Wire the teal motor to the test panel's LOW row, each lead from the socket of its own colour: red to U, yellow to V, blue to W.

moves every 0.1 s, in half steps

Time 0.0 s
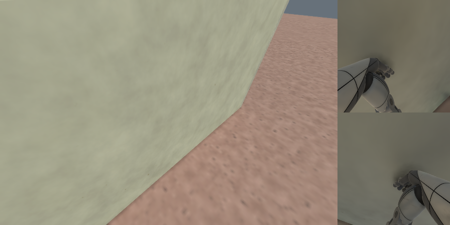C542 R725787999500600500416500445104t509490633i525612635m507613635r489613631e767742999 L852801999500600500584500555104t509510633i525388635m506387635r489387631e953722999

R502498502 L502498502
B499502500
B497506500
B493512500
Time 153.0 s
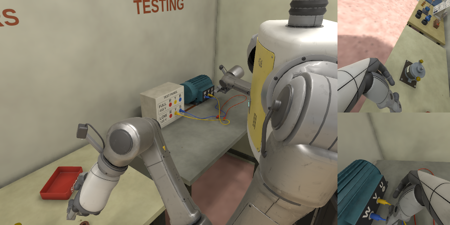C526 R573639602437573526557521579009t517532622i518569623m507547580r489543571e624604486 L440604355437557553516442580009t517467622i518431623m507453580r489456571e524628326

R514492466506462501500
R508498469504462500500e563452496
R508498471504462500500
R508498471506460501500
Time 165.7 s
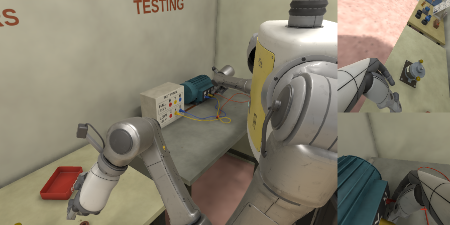C526 R572649620448582524568522570000t518539622i519560623m507549568r489547560e609596504 L440604356437557553515442580009t517467622i518431623m507453580r489456571e524628326

hold
Rt503519491i503483491
Rt504516493i503486493
Rt503511495i501491496m500500499r500500499
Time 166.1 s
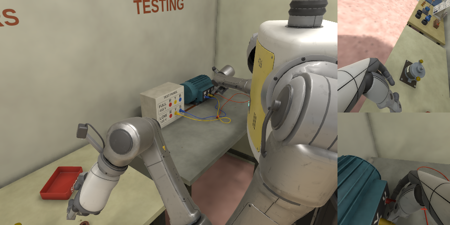C526 R573649619449582524568522570000t518540622i522561624m507549568r489547560e609596504 L440604356437557553516442580009t517467622i518431623m507453580r489456571e524628326

Rt503511495i500489495
R500498498t502509496i500490495m499500500
Rt501503499i501497499m500500501r500500501
Rt500501500i502500500r500500501
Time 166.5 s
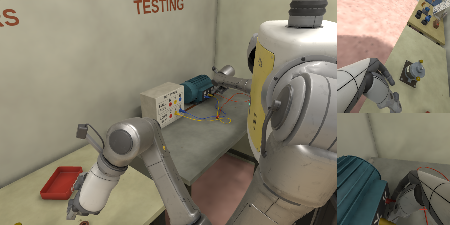C526 R573649619449582524568522570000t518539622i520561624m507549567r489547560e609596504 L440604355437557553515442580009t517467622i518431623m507453580r489456571e524628326

Rt500499500i501501500
Ri501501500
Rt500499500i500501500
Rt499497500i500503500
Rt499494500i499507500m500499503r500499503
Rt499494500i498506500m500499506r500499506
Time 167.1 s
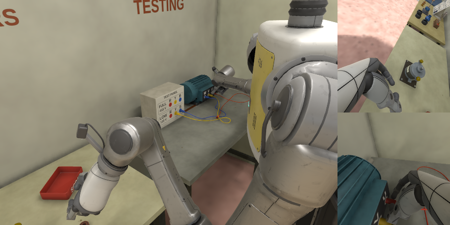C526 R572649619449582524568522570005t517536622i521566624m507548568r489546561e609596504 L440604355437557553515442580009t517467622i518431623m507453580r489456571e524628326

Rt499497500i497503500m500500506r500499506
R502494496m499500507r500499506
R509486491502500502500m499500506r500498505
R518476484505500505500m500499505r500498504
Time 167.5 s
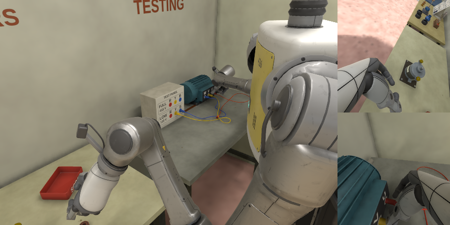C526 R573648619448582525568522570010t517532622i518569624m507548577r489545569e610596503 L440604356437557553515442580009t517467622i518431623m507453580r489456571e524628326

R530462469507500509500m500500502
R538454454509496511500m500500502
R533456431511484507500e588502436
R521468410512472501500e596496427
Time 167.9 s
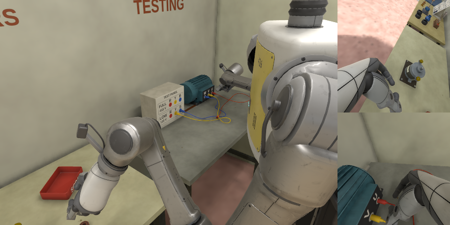C526 R579640610443577527564521574009t517532622i518569624m507547580r489543571e624598494 L440604355437557553516442580009t517467622i518431623m507453580r489456571e524628326

R508484400509464495500
R498494401507462491500
R492500404505460489500
R489502406505460491500
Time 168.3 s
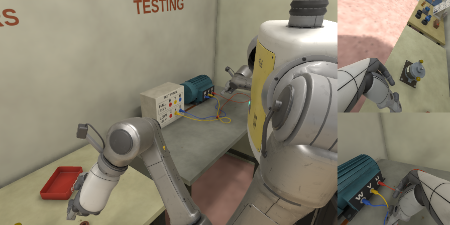C526 R579638590442580518545513589009t517532622i518569624m507547580r489543571e640596480 L440604355437557553515442580009t517467622i518431623m507453580r489456571e524628326

R489502406505460491500e562464455
R492502404505460491500
R492502404505460489500
R490502404505460489500
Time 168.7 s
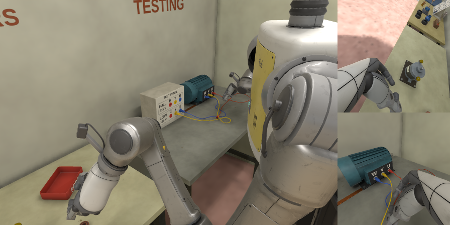C526 R578639573445583507523507597009t517532622i518569624m507547580r489543571e652589470 L440604355437557553516442580009t517467622i518431623m507453580r489456571e524628326

R487504408503460490500
R488508414503462490500
R487518426503466492500
R483526441503470494500
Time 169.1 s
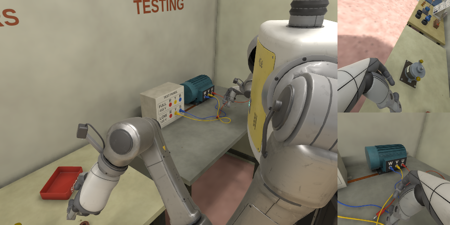C526 R575641553452588496495502600009t517532622i518569624m507547580r489543571e659582464 L440604355437557553516442580009t517467622i518431623m507453580r489456571e524628326

R480536463502476496500
R478540481502482496500
R483534492502488498500
R486524496
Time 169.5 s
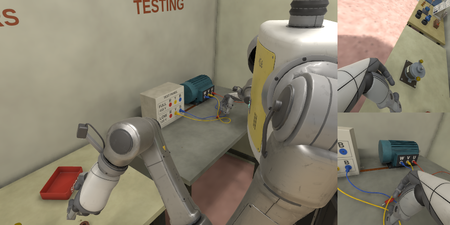C526 R571649548455589491481500598009t517532622i518569624m507547580r489543571e658583465 L440604356437557553516442580009t517467622i518431623m507453580r489456571e524628326

R494512497500496500500
hold
hold
hold
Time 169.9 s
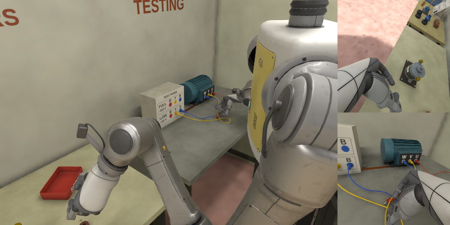C526 R571650548455589490480500598009t517532622i518569624m507547580r489543571e658583466 L440604355437557553516442580009t517467622i518431623m507453580r489456571e524628326

R481502494t501504500i500496500
R459506491502498500500t501506499i501494498m500500499
R445512489t500501500i500498500m500500501e471538508
R449516490t500501500i500499500m500500501
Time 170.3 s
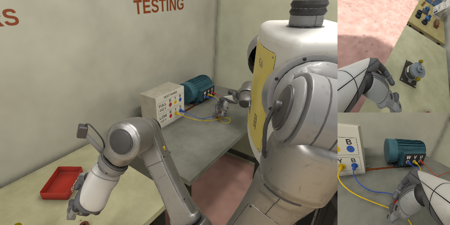C526 R565651547455589491479500598003t517536622i519565623m507547580r489543571e654588467 L440604355437557553515442580009t517467622i518431623m507453580r489456571e524628326

R465524492500498500500m500500501
R483530494
R495528495
R500520498
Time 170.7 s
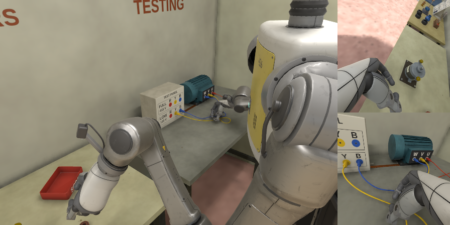C526 R559658546455589490478500598004t517536622i519566624m507547581r489543571e650594467 L440604356437557553516442580009t517467622i518431623m507453580r489456571e524628326

R500508498
Rr500500501
hold
hold
